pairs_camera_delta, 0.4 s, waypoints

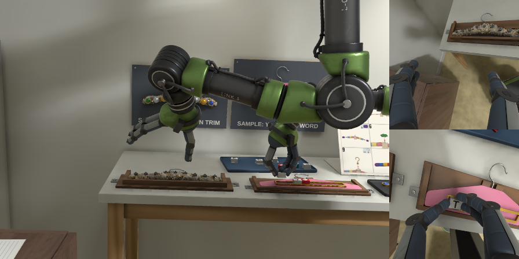R 254 122 1266, 0 91 41, 93 -16 34, 15, tips 0 -16 145, 12 12 145, -12 19 146. L -81 41 1032, -42 63 65, 90 35 25, 126, tips 0 75 145, 12 -74 147, -12 -74 147. Base. Camera 422, 4 -98 -20

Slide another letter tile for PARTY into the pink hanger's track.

R: position x=+4 y=+4 z=-4 rotation rx=-0.5 ry=+3.1 rz=+1.0 grip=-14 thumb thumb_x=+0 thumb_y=+5 thumb_z=-2 index index_x=+0 index_y=+0 index_z=+0 middle middle_x=+0 middle_y=-7 middle_z=-3 | base forward=+0 left=+0 turn_left=+0.0
